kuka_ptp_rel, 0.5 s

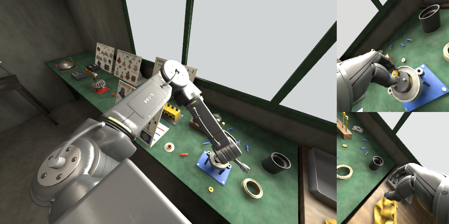R joints 120 91 -119 123 75 -57 26, 452 -361 273, -1 0 -100, 99 17 -1, 31, tips 13 17 105, 20 61 105, 5 61 105, -9 34 55, -18 32 50. L joints 99 14 -125 113 45 -70 119, 467 8 136, 0 0 -100, -100 -4 0, 14, tips 13 -26 104, 20 -53 105, 5 -53 105, -8 -36 47, -19 -36 42. Torso joints 748. Base. Camera 116 50 661, 55 45 -70, 64 -77 0

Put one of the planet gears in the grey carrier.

R: GRIP(30.5)
L: GRIP(23.8)
L: SET_thumb({thumb_x -0.1, thumb_y 9.1, thumb_z 1.3})
L: SET_index({index_x 0.6, index_y -6.9, index_z 0.7})
L: SET_middle({middle_x 0.0, middle_y -6.8, middle_z 0.7})
L: SET_ring({ring_x 0.2, ring_y 0.3, ring_z 1.5})
L: SET_little({little_x -0.3, little_y 1.1, little_z 1.1})
